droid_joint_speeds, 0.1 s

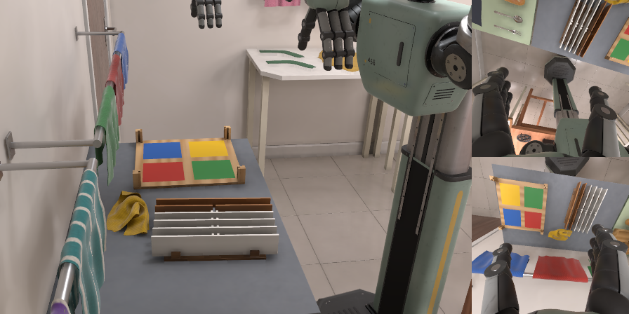R joints 150 14 -145 74 -84 62 34, 560 -242 544, 0 0 -100, 0 100 0, 126, tips 0 -75 145, 23 74 147, 0 74 147, -23 74 147. L joints 164 24 -134 103 -77 61 -121, 446 197 551, 0 0 -100, 0 -100 0, 126, tips 0 76 145, 23 -74 147, 0 -74 147, -23 -74 147. Torso joints 805. Base. Camera 955 1074 800, -32 -84 -44, -94 35 3

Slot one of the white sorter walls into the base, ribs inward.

[0.05, 0.04, 0.04, 0.07, -0.01, -0.03, 0.04, 0.00, 0.000, 0.000, 0.000, 0.000, 0.000, 0.000, 0.000, 0.000, 0.000, 0.000, 0.000, 0.000, 0.04, 0.04, 0.02, 0.06, -0.01, 0.00, 0.03, 0.00, 0.000, 0.000, 0.000, 0.000, 0.000, 0.000, 0.000, 0.000, 0.000, 0.000, 0.000, 0.000, 0.000, 0.202, -0.094, 0.28]
